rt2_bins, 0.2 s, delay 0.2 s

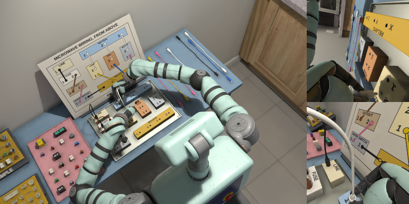R 590 24 70, -45 43 -78, 81 56 -16, 2, tips 7 28 104, 14 46 105, 5 38 54. L 505 26 72, 58 -3 -81, -11 99 -12, 1, tips 13 -29 104, 14 -48 105, 6 -38 52. Base. Camera -106 210 1289, 42 -23 -88, -57 -82 -6

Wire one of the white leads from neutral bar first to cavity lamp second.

0 128 128 125 127 128 128 255 128 128 128 128 128 128 128 128 128 128 128 125 128 128 128 255 128 128 128 128 128 128 128 128 128 128 128 128
